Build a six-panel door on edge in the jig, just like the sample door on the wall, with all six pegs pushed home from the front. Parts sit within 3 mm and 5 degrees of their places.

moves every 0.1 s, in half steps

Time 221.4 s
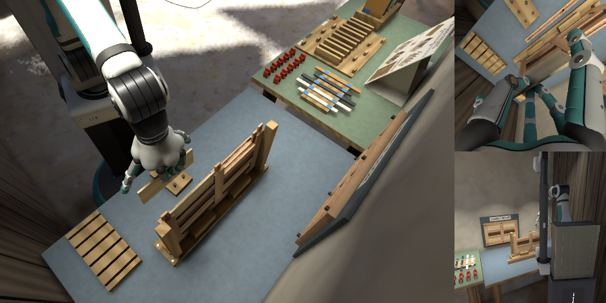C558 R474637325503600501574498433003t500491647i590470644m506507647r494508648l404469642e410551402

R593492553502500496500
R594496557504500495500t499515491i499500501m489484488
R590498562
R587498565503498498500
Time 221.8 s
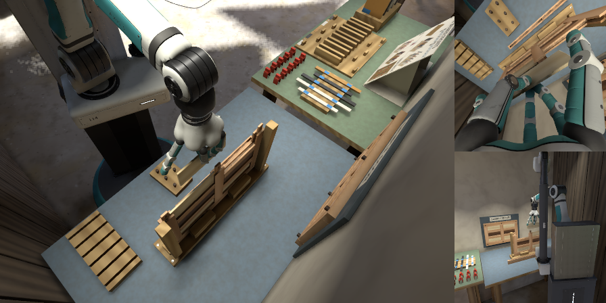C558 R495636337505600502574498432003t500491647i590471645m506507647r494508648l404469642e416553401

R584500569503498498500
R576502570503500498500
R567504568503500498500
R552510556
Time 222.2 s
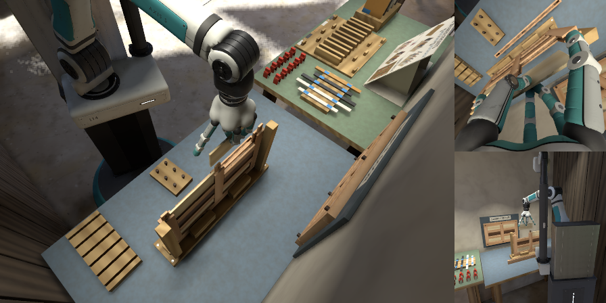C558 R512637351505600504574499433003t500491647i589471645m506507647r494508648l404469642e424555401

R535514542t499515491m489483487
R518514524
R505510511502500499500
R499506503
